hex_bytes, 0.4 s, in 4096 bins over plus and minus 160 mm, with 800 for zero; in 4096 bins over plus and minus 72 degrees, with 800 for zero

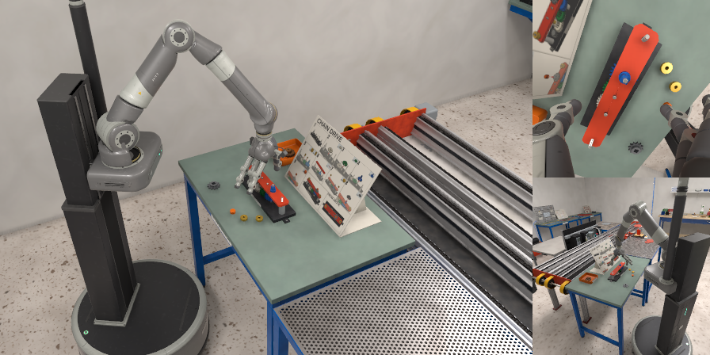R -7 1230 1646, 1 100 0, -63 0 -78, 133, tips 0 -79 176, 30 124 157, 0 77 178, -30 124 157. Base. Camera 1352, 0 60 80, 100 0 0

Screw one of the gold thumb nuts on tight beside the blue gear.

80593B78D8018002FB4DD800863807800800800800735803800800800800800800
